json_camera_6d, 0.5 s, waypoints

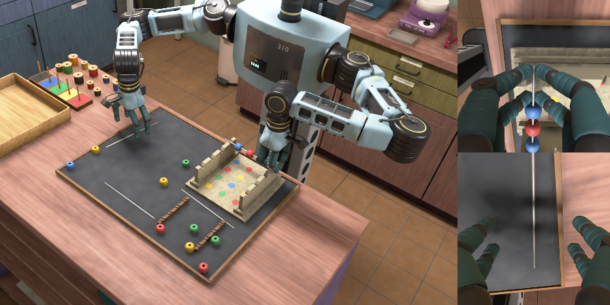R -295 -87 1399, -8 74 67, -69 -52 50, 86, tips 19 -50 131, 19 51 131, -19 51 131, -19 -52 131. L 121 33 1263, -4 76 65, -60 50 -62, 0, tips 19 8 131, 19 -8 131, -19 -8 131, -19 8 131. Base. Camera 949, 8 -74 -67
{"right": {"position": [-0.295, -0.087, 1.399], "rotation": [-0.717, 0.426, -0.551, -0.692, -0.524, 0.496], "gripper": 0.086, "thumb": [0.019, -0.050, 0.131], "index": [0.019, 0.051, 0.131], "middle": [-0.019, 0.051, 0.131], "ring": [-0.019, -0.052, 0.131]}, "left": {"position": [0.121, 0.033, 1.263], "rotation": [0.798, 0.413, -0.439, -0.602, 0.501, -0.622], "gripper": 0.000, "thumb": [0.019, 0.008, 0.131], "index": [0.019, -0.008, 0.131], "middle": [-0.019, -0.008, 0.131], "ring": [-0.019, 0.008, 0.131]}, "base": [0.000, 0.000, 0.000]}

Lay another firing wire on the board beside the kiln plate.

{"right": {"position": [-0.295, -0.087, 1.399], "rotation": [-0.717, 0.426, -0.551, -0.692, -0.524, 0.496], "gripper": 0.037, "thumb": [0.018, -0.026, 0.110], "index": [0.019, 0.026, 0.111], "middle": [-0.019, 0.026, 0.111], "ring": [-0.019, -0.028, 0.112]}, "left": {"position": [0.120, 0.039, 1.268], "rotation": [0.798, 0.418, -0.434, -0.601, 0.500, -0.623], "gripper": 0.000, "thumb": [0.019, 0.004, 0.129], "index": [0.019, -0.001, 0.128], "middle": [-0.019, -0.002, 0.128], "ring": [-0.019, 0.002, 0.128]}, "base": [0.000, 0.000, 0.000]}
